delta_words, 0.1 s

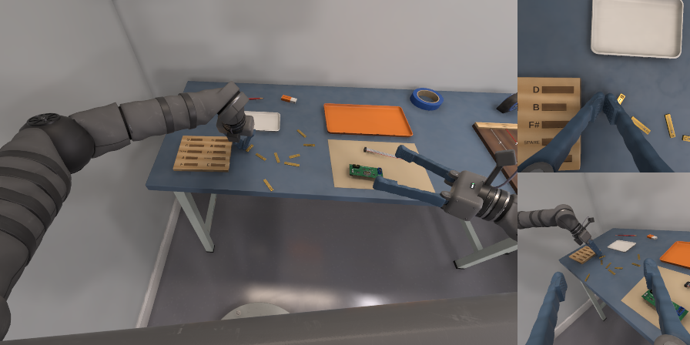R 300 430 326, -75 18 63, 66 14 74, 124. L -56 597 550, 6 94 34, 98 0 -18, 0. Camera 617, 0 81 59, 100 0 0

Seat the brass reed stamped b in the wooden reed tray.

R right 0 L down 9 away 1 tipaway 0
